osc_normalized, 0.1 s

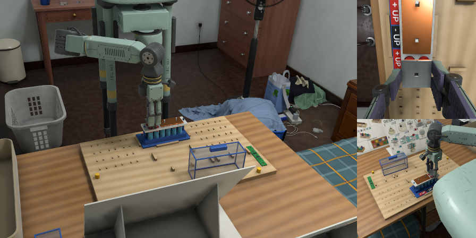R 586 -79 128, 0 0 -100, 100 5 0, 43. Base. Camera 1686 -408 833, -79 31 -53, 34 94 4

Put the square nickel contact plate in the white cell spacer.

[-0.009, 0.005, -0.001, 0.000, 0.000, 0.000, 0.41, 0.000, 0.000, 0.000]
